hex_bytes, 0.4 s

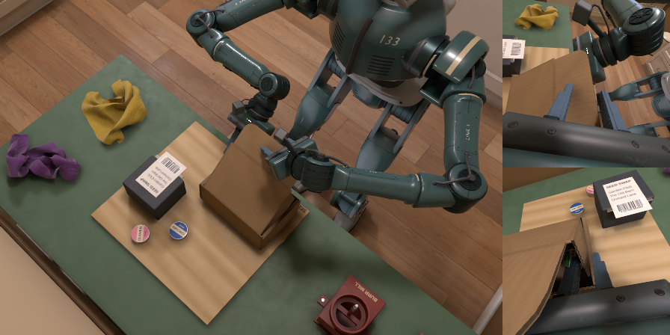R -26 1170 645, -49 67 -55, -74 0 67, 20. L 77 1068 611, -37 64 68, 85 -5 52, 42. Base. Camera 1290, 2 89 46, 100 -2 0

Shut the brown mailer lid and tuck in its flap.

7FC9795938CE7827E15898008008008008008009DB800800800
